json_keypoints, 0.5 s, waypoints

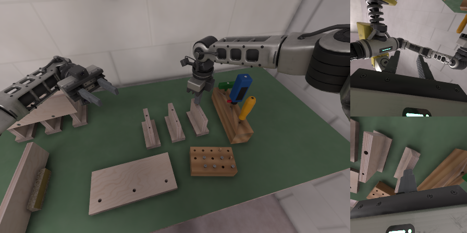R 548 -86 120, 1 0 -100, 82 -57 1, 0. L 407 185 271, -58 -82 0, 82 -58 1, 42. Base. Head 0 50. Camera 113 1 535, 65 0 -76, 1 -100 0
{"right": {"points": [547.0, -86.2, 240.3, 540.0, -80.1, 120.2, 556.5, -91.5, 120.4]}, "left": {"points": [476.1, 283.0, 271.4, 432.5, 166.9, 271.6, 381.5, 202.8, 271.3]}, "base": [0.0, 0.0, 0.000], "head": [0.008, 0.872]}

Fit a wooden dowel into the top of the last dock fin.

{"right": {"points": [547.2, -87.0, 228.2, 539.1, -81.2, 108.2, 555.7, -92.6, 108.2]}, "left": {"points": [478.9, 282.9, 269.8, 435.4, 166.8, 270.4, 384.4, 202.7, 270.2]}, "head": [0.010, 0.872]}
